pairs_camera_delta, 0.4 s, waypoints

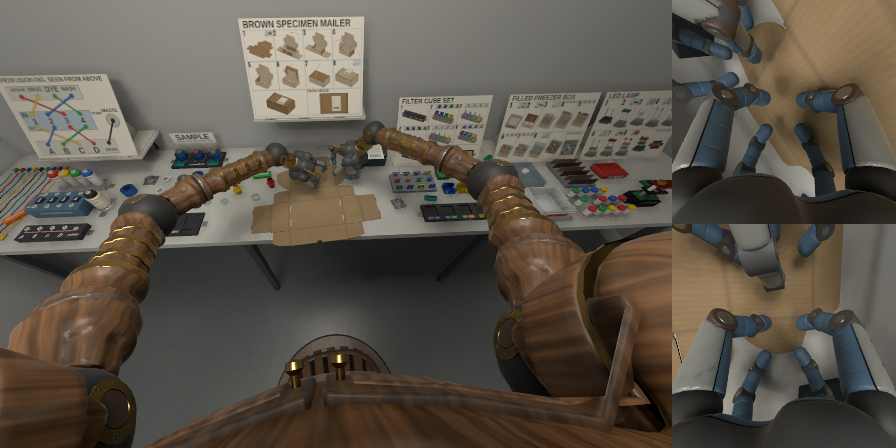R 22 -261 1055, -41 24 88, 59 -67 45, 55, tips 0 -38 179, 38 0 179, 0 37 179, -47 3 181. L -98 -239 1047, 39 2 92, 22 97 -11, 57, tips 0 37 177, 40 0 179, 0 -40 178, -38 0 178. Base. Head -8 56. Camera 764, 0 -57 -82

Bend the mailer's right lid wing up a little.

R: position x=-7 y=-12 z=-17 rotation rx=+0.5 ry=-0.8 rz=+0.7 thumb thumb_x=+0 thumb_y=+0 thumb_z=+0 index index_x=+0 index_y=+0 index_z=+0 middle middle_x=+0 middle_y=+0 middle_z=+0 ring ring_x=+16 ring_y=-5 ring_z=-4 | L: position x=+1 y=+13 z=+17 rotation rx=+0.0 ry=+0.0 rz=-0.2 grip=+24 thumb thumb_x=+0 thumb_y=+24 thumb_z=+6 index index_x=+0 index_y=+0 index_z=+0 middle middle_x=+0 middle_y=+0 middle_z=+0 ring ring_x=-19 ring_y=+11 ring_z=+4 | base forward=+0 left=+0 turn_left=+0.1
